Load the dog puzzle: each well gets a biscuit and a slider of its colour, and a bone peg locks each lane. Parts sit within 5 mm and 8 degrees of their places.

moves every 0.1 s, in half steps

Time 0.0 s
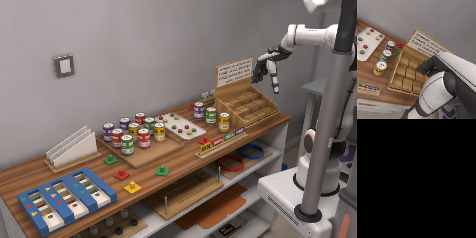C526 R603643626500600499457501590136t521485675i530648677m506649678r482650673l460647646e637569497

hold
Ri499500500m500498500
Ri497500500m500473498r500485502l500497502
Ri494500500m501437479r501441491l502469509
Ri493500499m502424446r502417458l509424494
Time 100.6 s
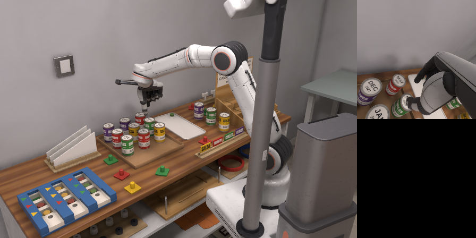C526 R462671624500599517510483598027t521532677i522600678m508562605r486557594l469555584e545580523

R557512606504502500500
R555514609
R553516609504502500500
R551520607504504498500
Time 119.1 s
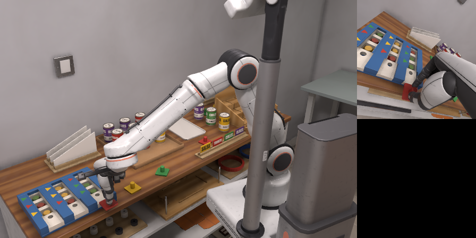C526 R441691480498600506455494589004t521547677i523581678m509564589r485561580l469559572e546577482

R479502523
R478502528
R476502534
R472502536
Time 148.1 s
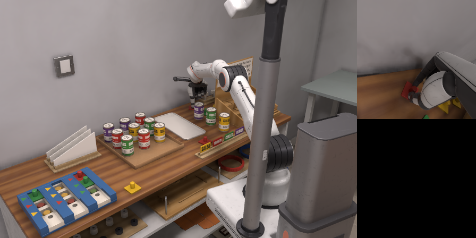C526 R522700704500600507509493599005t522547677i522585679m509562605r486557594l469555584e557615571

Rt500505500i501494500
Rt500502499i500497499
Rt501506497i501494497m500500498r500500498l501500498
Rt501510496i502490496m500499495r500500496l501501496
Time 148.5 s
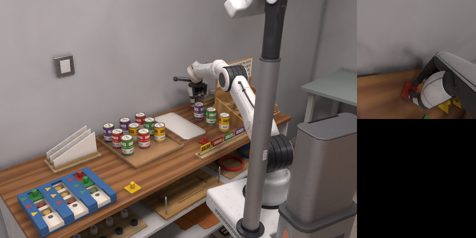C526 R522700704500600507509493599003t522548676i523582678m509562604r486557593l470556583e557615571

R500494498t501511497r500500496
R500488496i501491497m500500495r500500496l501501496
R495482486m500500496r500500496l501501497
R488482475m500500496r500500496l501501497
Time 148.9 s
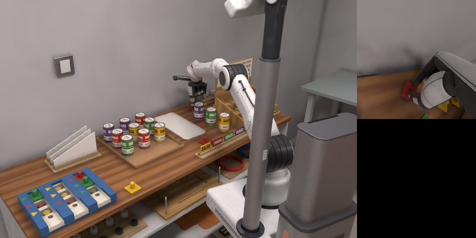C526 R521699703500600507509493599002t522548676i523582678m509562598r486557588l470557579e557613570

R477478457500502502500m500500496r499501496l500501497
R470472442m500500496r499501496l500501497
R461462422500504504500m500500496r500501496l500501497
R450458407498504506500m500500496r500501496l500501497
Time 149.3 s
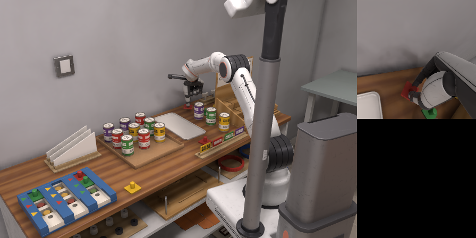C526 R513692689497600508511492599002t522548676i523582678m509562593r486558582l470558574e556601561

R445458397498504504500
R445460395498504504500m500501497r499502498
R443460394496504504500
R445462393496502504500
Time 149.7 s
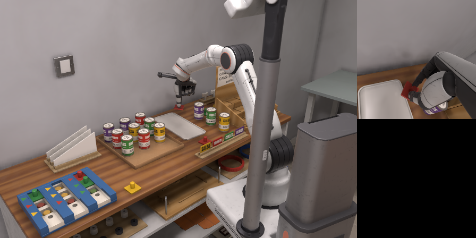C526 R502684669494599508514492599003t522548676i523582678m509563590r486560580l469559573e555588545

R447466393496502504500
R447468393496500504500
R445468391498494504500
R445470389498490504500
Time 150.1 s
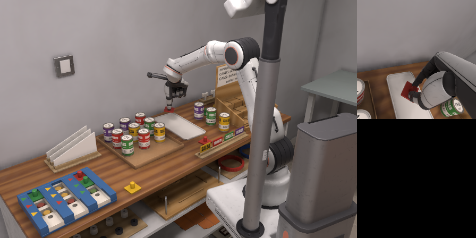C526 R488676643490599509513492599003t522548676i523582678m509563590r486560580l469559573e556579530

R449474391498488504500
R451478397498488504500
R470486436498492502500
hold
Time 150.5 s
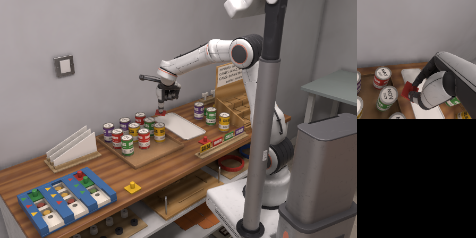C526 R480672626488599509507491599003t522548676i523582678m509563589r486560580l469559573e559574519

R500500500496498500500
hold
hold
R504498498
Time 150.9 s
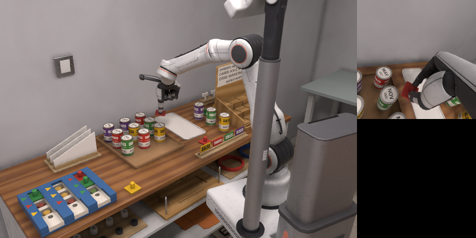C526 R480673626488599508506493600003t522548676i523582678m509563589r486560580l469559573e559574520

hold
R490494473500498502500
R467486430500492502500
R453478397502488502500
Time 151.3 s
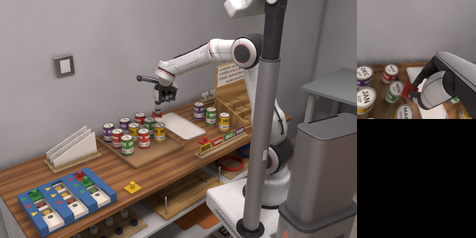C526 R475671616487599508502493600003t522548676i523582678m509563589r486560580l469559573e560573516

R450480387502486502500
R448484387502484502500
R451488389500484502500
R450488385500484500500
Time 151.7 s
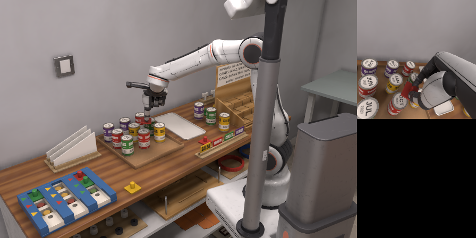C526 R465668595485598509493490599003t522548676i523582678m509563589r486560580l469559573e565570507

R450490385500484500500
R450492387500484500500
R452496387500484500500
R452498387498484500500
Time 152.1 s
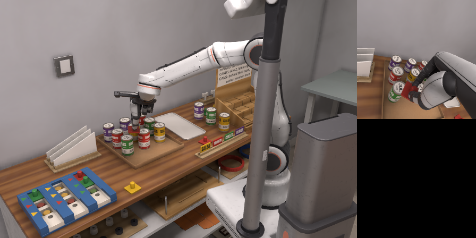C526 R453667567484598509480488597003t522548676i523582678m509563589r486560580l469559573e566569502

R452500383498482500500
R452500385500482498500
R454502387500482498500
R452506385500482498500
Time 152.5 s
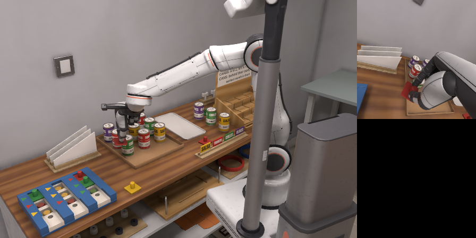C526 R443667543484598509468487594003t522548676i523582678m509563589r486560580l469559573e564569498

R454508387500482498500
R454512383500480496500
R456512387498480496500
R459516388498480496500
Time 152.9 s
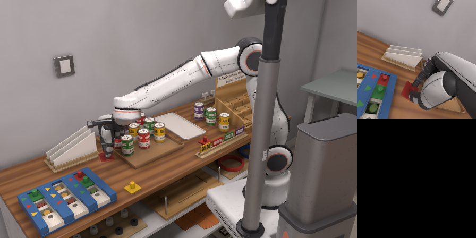C526 R433670517486599507455487588003t522548676i523582678m509563589r486560580l469559573e557571495

R458516386500480496500
R458518386500480496500
R458522384498480496500
R459526388498480496500
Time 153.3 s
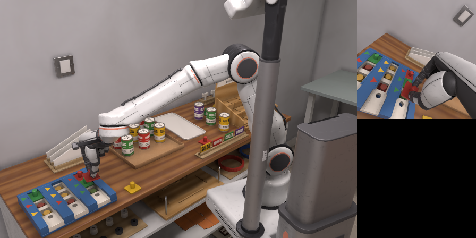C526 R424675492489599507443488581003t522548676i523582678m509563589r486560580l469559573e548575488

R460528386498482496500
R460532386498486496500
R463534390498492496500
R465536396498494496500
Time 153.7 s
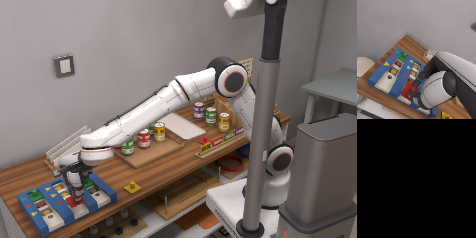C526 R415682468493600506436491576003t522548676i523582678m509563589r486560580l469559573e537582479

R468536404498496496500
R473532426498496498500
R480526445498496498500
R488518465
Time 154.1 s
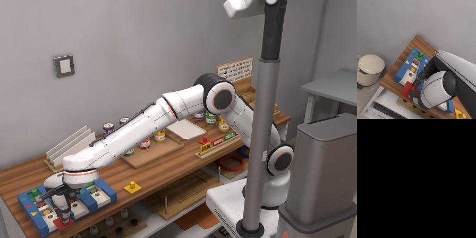C526 R410689452496600506434493574003t522548676i523582678m509563589r486560580l469559573e528591470

R490512477
R493508488
R498502496
hold
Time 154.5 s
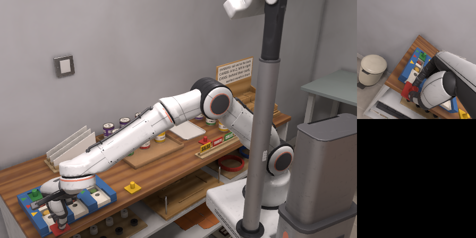C526 R409691449495600505433493574003t522548676i523582678m509563589r486560580l469559573e526594468

hold
hold
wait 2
R502498506
hold
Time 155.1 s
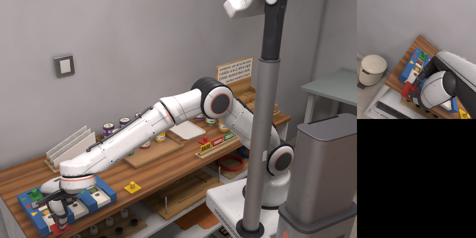C526 R409691450495600505433493574003t522548676i523582678m509563589r486560580l469559573e526593469

hold
hold
R495502508500500498500
R487504517498498496500
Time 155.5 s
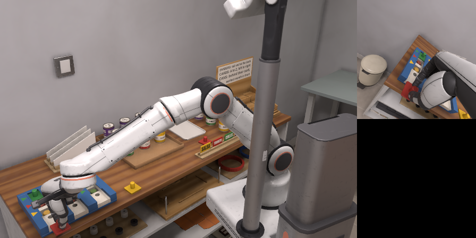C526 R409691450496600505433493574003t522548676i523582678m509563589r486560580l469559573e526594469

R481504523
R478500528
R474500532
R472504538
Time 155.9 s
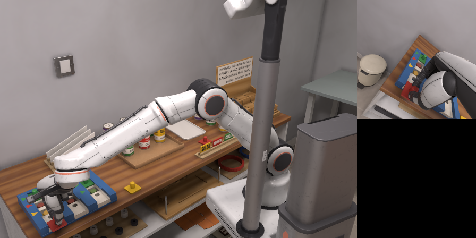C526 R404692456497600504433495574003t522548676i523582678m509563589r486560580l469559573e522596471

R468504538
R467502542
R461500549
R454500555
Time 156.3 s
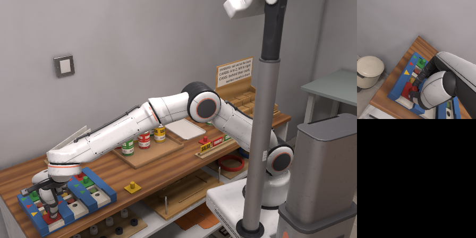C526 R396693465497600504433496574003t522548676i523582678m509563589r486560580l469559573e518600474

R450498559
R448498562
R457496553
R469496540
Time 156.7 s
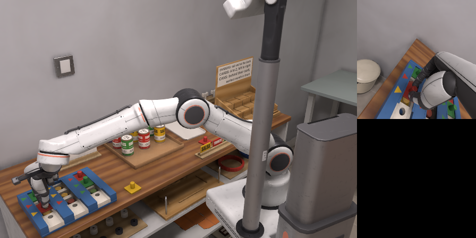C526 R385693477498600503433496574003t522548676i523582678m509563589r486560580l469559573e511607479

R478496528
R485498519
hold
R500498502
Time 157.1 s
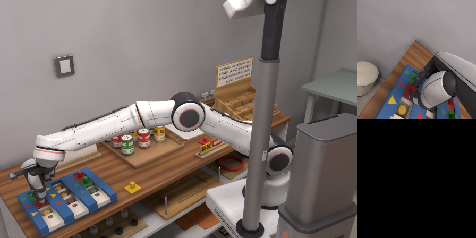C526 R381693482497600503433496574003t522548676i523582678m509563589r486560580l469559573e508610480

hold
hold
hold
hold
R502496500
